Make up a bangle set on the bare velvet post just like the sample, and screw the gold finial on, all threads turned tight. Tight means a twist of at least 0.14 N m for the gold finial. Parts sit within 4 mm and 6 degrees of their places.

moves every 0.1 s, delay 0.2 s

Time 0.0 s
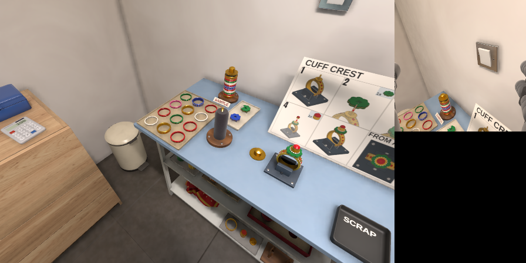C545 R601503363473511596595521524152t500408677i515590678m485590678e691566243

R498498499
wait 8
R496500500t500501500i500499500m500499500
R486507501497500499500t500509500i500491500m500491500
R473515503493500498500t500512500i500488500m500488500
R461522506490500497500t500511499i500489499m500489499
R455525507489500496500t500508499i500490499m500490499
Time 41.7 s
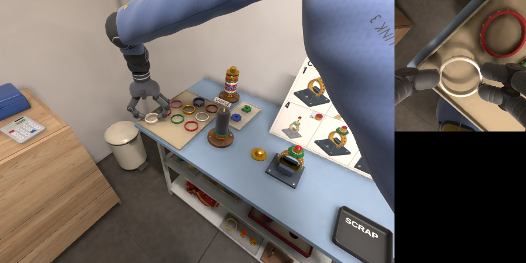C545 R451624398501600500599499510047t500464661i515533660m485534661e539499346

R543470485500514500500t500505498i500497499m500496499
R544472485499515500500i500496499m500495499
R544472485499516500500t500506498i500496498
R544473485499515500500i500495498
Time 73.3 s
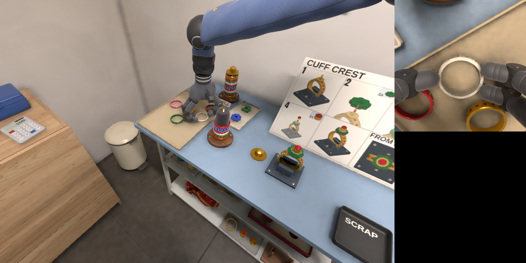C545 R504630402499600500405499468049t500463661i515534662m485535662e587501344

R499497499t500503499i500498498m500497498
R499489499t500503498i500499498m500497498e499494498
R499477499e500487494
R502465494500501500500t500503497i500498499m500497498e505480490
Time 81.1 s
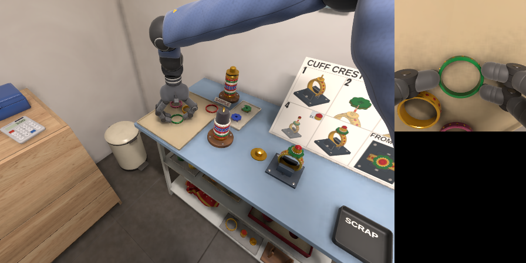C545 R477630400499600500401499487048t500464660i515534661m485535661e566504348

R499497499t500502499i500498498m500496498e499497499
R499494499t500503498
R500483499i500498498m500496498
R503472498t500503498
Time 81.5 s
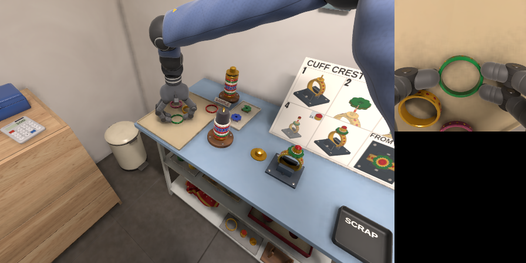C545 R477629400499600500401499487047t500464662i515533661m485534661e566503348

R514464491i500498499
R526462484t500505497i500497499m500496499
R533461480e537473482
R535463478t500506497i500496499m500495498e537474480
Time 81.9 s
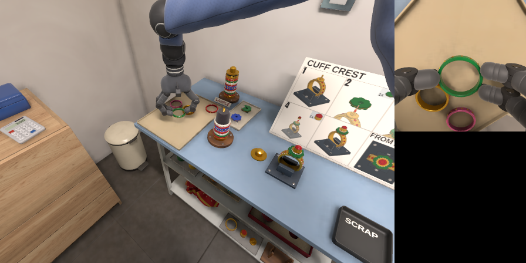C545 R481618397499600500401499487047t500464661i515533660m485534660e570497345

R535463477m500494498e537476479
R535464478i500495498e537478478
R536464478t500507497e536478476
R536467477i500494498m500493498e536481475
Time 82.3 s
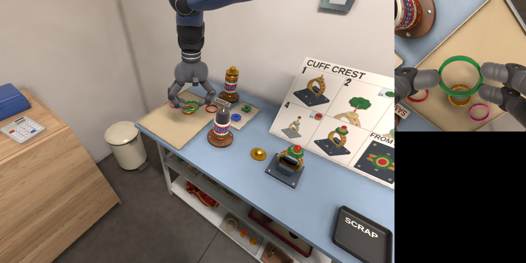C545 R496602388499600501401499487047t500464660i515533660m485534660e586485336

R539476475e539486475
R541486474t500509497i500493498m500492498e541492477
R536494478e535497481
R526500483t500510496m500492497e526501487
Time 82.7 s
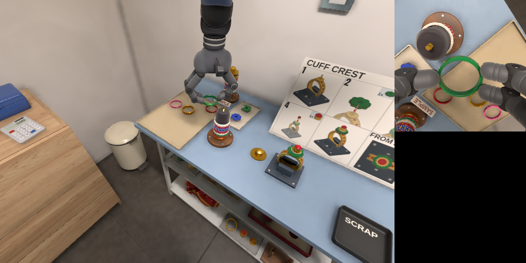C545 R512590379499600501401499487047t500464660i515532660m485534661e603476325

R513501491i500492497m500491497
R503500497t500511496
R499499499i500491497m500490497
Rt500512495i500491496
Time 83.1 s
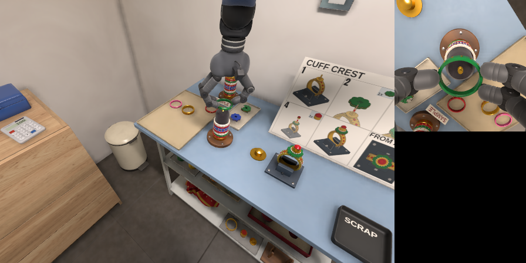C545 R521590373499600500401499487047t500463661i515532660m485534661e614476319

hold
hold
R498505499502501498500
R497512499504501497500
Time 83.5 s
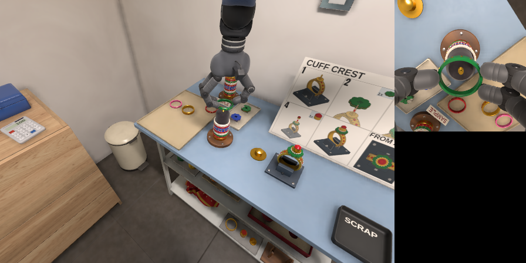C545 R522590373499600500401499487047t500463661i515532659m485534661e614475319

R497516499504500497500
R498516499503500498500
R499516499
R499517499t500509496i500493497m500492497e500509507
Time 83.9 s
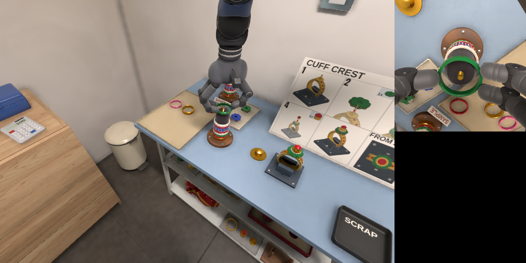C545 R521595373503600504401503488047t500463661i515532659m485534661e612477320

R499520499t500503499i500497499m500497499
R499520500t500499500i500501500m500501501
R499513500t500498502i500502501m500502504
Rt500496506i500504504m500504506
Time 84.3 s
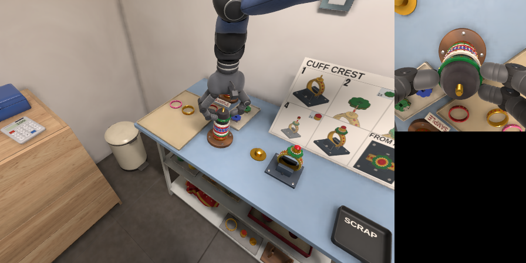C545 R521604373503600505401504488047t500463661i515532659m485534661e611480324

Rt500495508i500507509m500504508
Rt500497505m500503505
R499499499t500496503
Rt500499500m500501500
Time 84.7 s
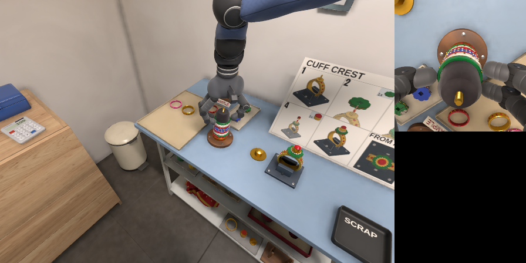C545 R521606373503600505401504488057t500458667i515538666m485539668e611483325

R499492499t500502497i500499499m500499498
R499479499m500500497
R498466500m500500498e500482487
R498456502i500500499e499477484
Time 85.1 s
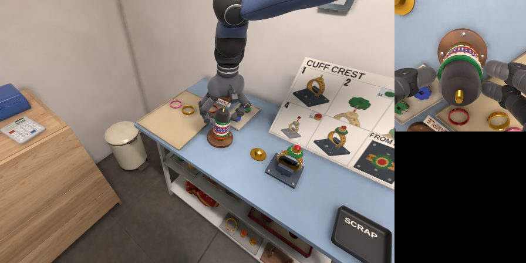C545 R521604373503600505401503488058t500458667i515539668m485539668e612482324

R497461513499500500500e494482490
R495478530
R493500543498500501500
R492516545
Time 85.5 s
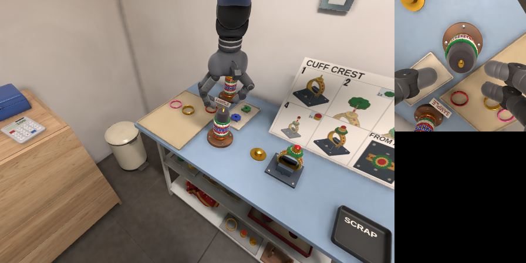C545 R521588377502600505401503488057t500459666i515539667m485539667e611473319

R493525542499500501500
R493529539e480522523
R494531538e480523522
R493532537500500500500e480526523
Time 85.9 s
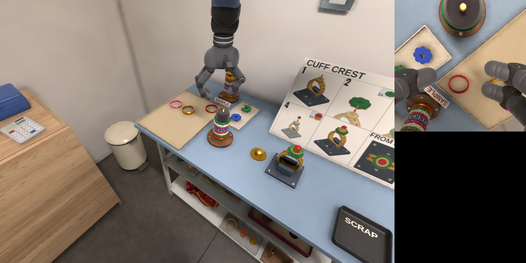C545 R518596395501600501401501488057t500459666i515539667m485539667e602479327

R494534536500500501500e481529523
R495536534500500501500e482529521
R496534527
R497528517
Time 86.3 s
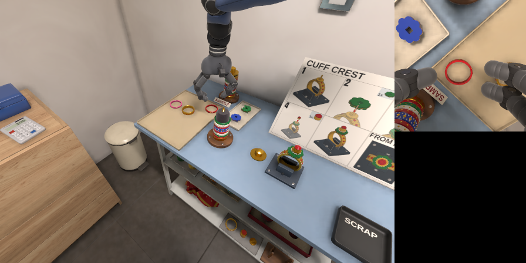C545 R516610411500600500401500488057t500459666i515539667m485539667e593489336

R498519508501500500500
hold
hold
R498499499
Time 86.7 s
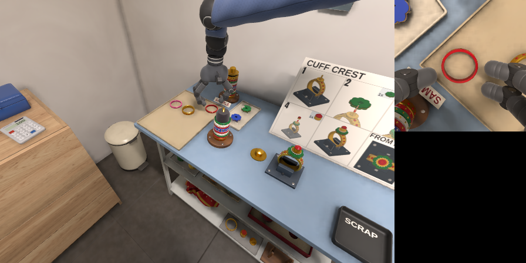C545 R516621418499600499401499488057t500459666i515539667m485539667e588498342

hold
hold
R500507499
R500515498
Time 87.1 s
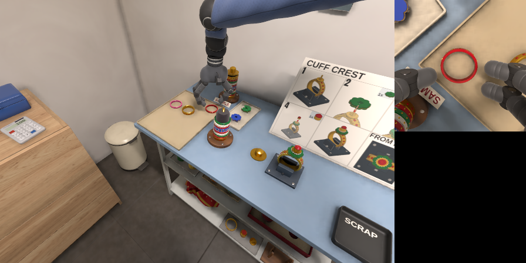C545 R516621418499600500401499488057t500459666i515539667m485539667e589499342

R500518498
R500515499
R500512499
R499510499
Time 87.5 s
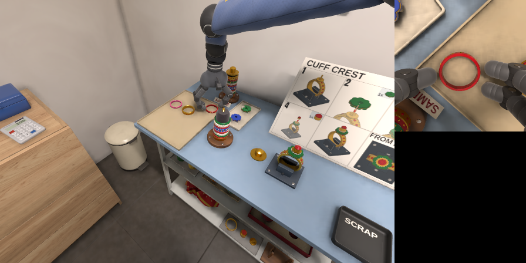C545 R516627418499600500401499488057t500459666i515539667m485539667e589502343

R499506499
Rt500502498i500496494m500496494
Rt500505493i500495493m500495493
Rt500505494i500495495m500495495
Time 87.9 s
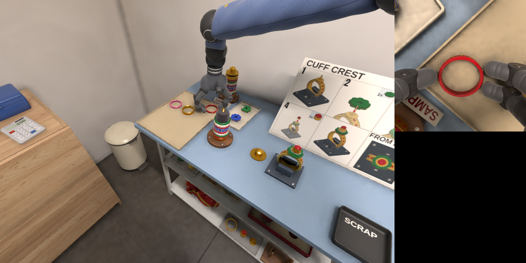C545 R516630418500600500401500488056t500460665i515539666m485539667e589505345

Rt500503499i500501501m500500501
Rt500501504i500499501m500498501
R499498499i500498500m500497500
R499497500t500502501i500497498m500496498
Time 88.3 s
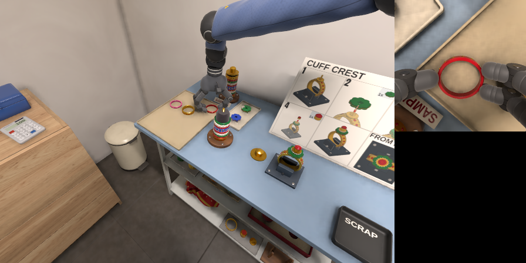C545 R516631418499600500401499488050t500462661i515535662m485536662e589505344

R499497500t500503499i500498498
R499495499t500504497m500497498e498497499
R499485498t500505496i500498498m500496498e498491497
R499473496i500497499e500486494
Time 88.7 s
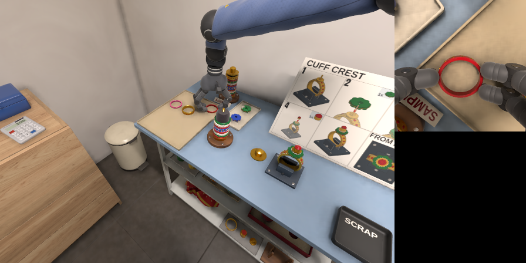C545 R516630418499600500401499488048t500463663i515533660m485534661e589505344

R500464487500498500500e507479489
R502462476500496500500t500505498i500496499m500495499e513475485
R504460469500495500500
R504461465499495500500t500506498i500495499
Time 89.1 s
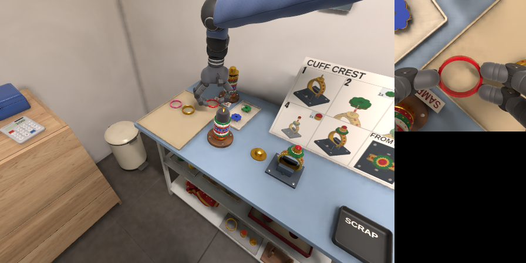C545 R516618414499600500401499486047t500464661i515532660m485534660e591498341

R503462465499495500500t500507497i500495498m500494498
R503462465499495500500
R503464463499495500500e515475478
R504467461499495500500t500508497i500494498m500493498
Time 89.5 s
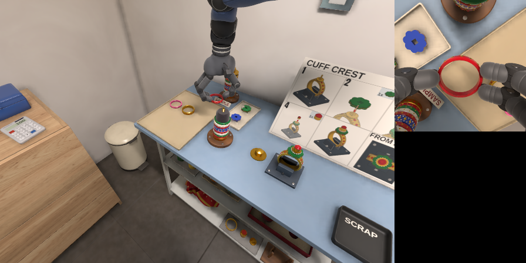C545 R518602400499600501402499479047t500463661i515532660m485534661e599486332

R504476456499494500500t500509497i500493498
R504486455499494500500t500509496i500493497m500492497
R504495462498496499500t500510496i500492497e516494488
R502499472498497499500e510496492
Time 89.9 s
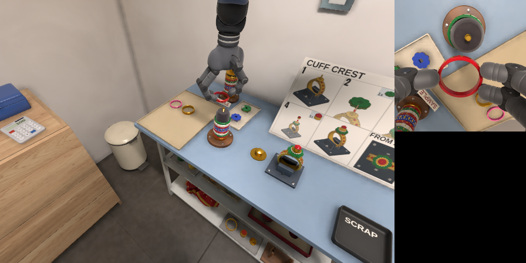C545 R520591383499600501404499471047t500463661i515532660m485534661e608476322

R500501484
hold
hold
hold
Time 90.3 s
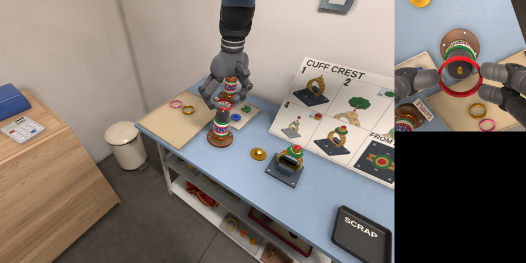C545 R522590373499600500405500467047t500463661i515532660m485534661e613474318

Rm500492498
hold
R498499499
Ri500491496m500491497
